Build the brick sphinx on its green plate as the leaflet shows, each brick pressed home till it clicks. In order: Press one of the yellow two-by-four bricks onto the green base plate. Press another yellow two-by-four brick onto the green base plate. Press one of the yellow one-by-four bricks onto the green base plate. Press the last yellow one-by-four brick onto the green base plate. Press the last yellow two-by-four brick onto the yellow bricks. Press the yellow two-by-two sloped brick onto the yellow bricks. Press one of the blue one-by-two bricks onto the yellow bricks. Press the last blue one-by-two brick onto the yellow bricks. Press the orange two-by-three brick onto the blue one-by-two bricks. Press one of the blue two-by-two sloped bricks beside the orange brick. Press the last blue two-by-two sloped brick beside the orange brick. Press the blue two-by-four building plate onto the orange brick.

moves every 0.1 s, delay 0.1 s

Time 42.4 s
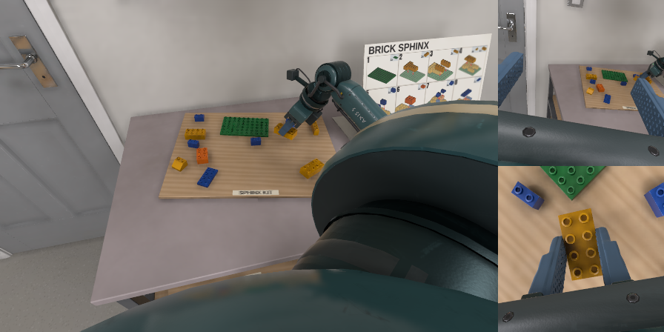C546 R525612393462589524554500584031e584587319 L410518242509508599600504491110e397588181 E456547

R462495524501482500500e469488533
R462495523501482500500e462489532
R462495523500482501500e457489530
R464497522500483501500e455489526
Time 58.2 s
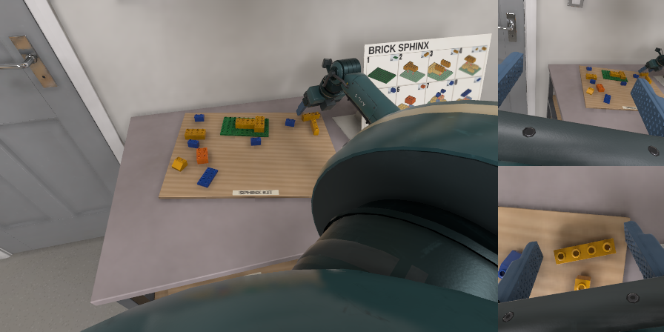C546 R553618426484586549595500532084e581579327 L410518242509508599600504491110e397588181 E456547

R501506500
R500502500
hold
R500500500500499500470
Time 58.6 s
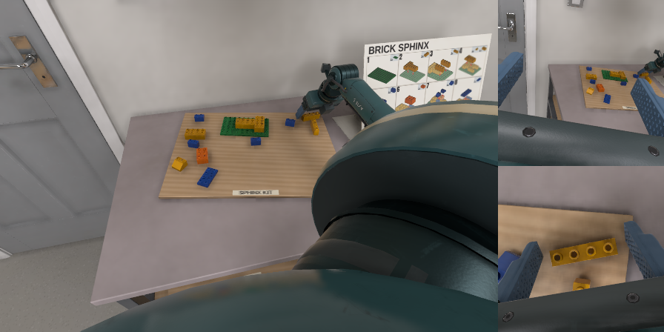C546 R553621426484586549595500532084e581580327 L410518242509508599600504491110e397588181 E456547

hold
hold
hold
hold
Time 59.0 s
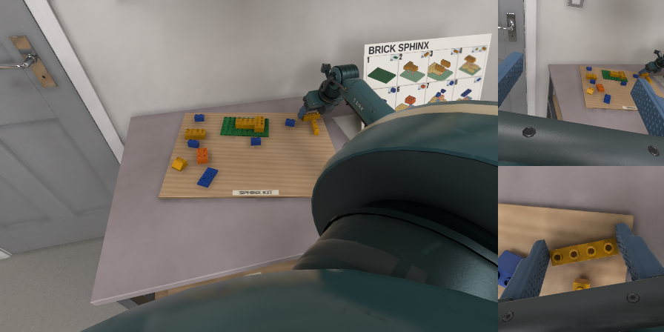C546 R553621426483586548594500533064e581580327 L410518242509508599600504491110e397588181 E456547

hold
R500498500
R499489500
R496479499500501500500
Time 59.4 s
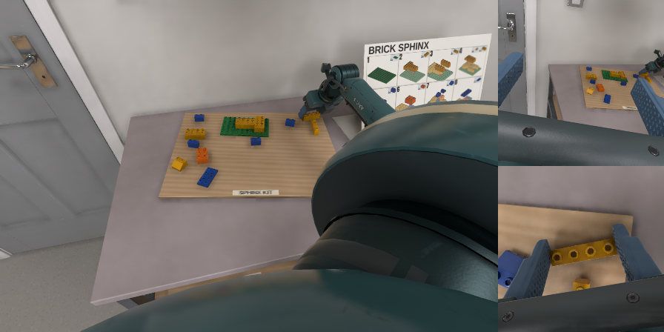C546 R553620426483586549594500533063e581579327 L410518242509508599600504491110e397588181 E456547

R482475498500504500500
R466478497500506500500e489501508
R454485496500508500500e480506511
R449492495500508500500
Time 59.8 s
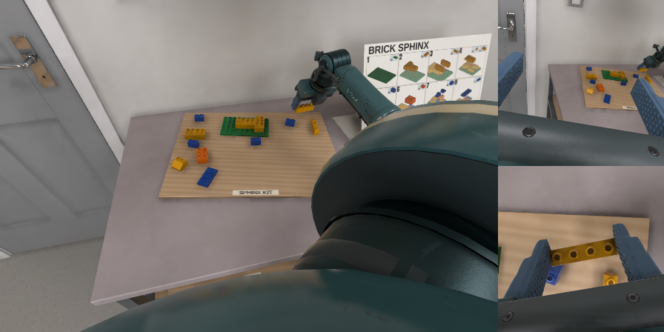C546 R541611425487586550597500525063e578579330 L410518242509508599600504491110e397588181 E456547

R448496495500509500500
R448496495500509500500
R447496496500508501500
R447496495500508501500e465501514
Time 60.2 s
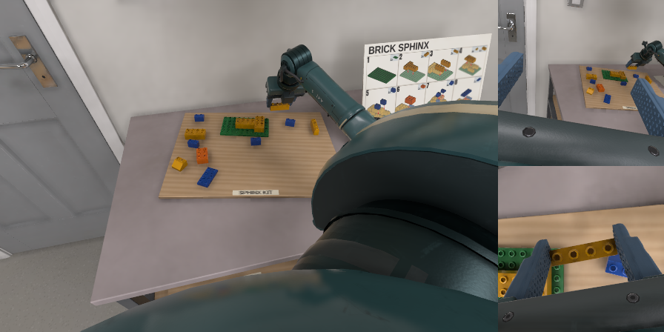C546 R522609423493586551599499514063e568581334 L410518242509508599600504491110e397588181 E456547

R448496495500509500500e469491516
R448495495500509500500e470485518
R450496495500508500500e469483517
R455500495500507501500e470485514
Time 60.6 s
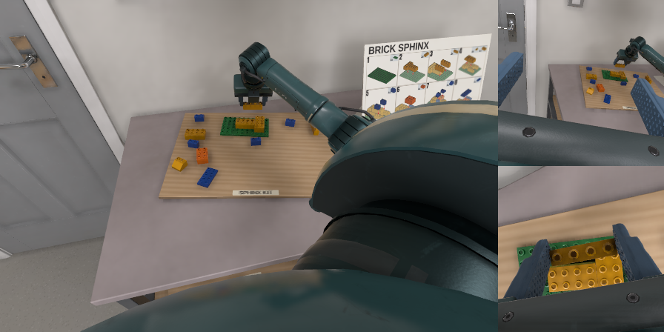C546 R500607421500586552600500501063e554578341 L410518242509508599600504491110e397588181 E456547

R470507497500505501500e481488509
R485514499e491494504
R496513500500501500500e498498501
R499508500
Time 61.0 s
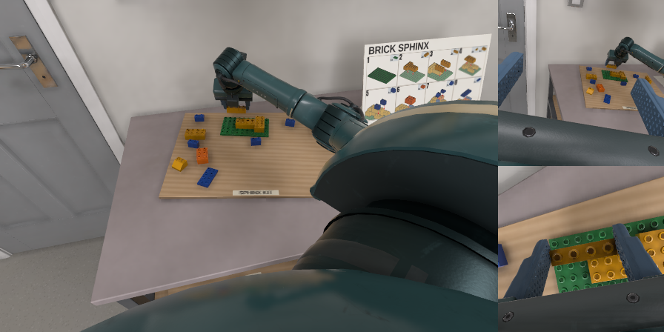C546 R489611420503586551600500495063e546574344 L410518242509508599600504491110e397588181 E456547

hold
R501502500
R500501500
hold
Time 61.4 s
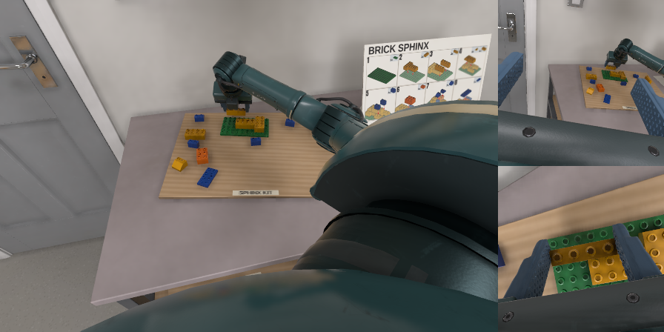C546 R489612419503586552600500495063e545574344 L410518242509508599600504491110e397588181 E456547

hold
R500502501
R500506502
R500509501
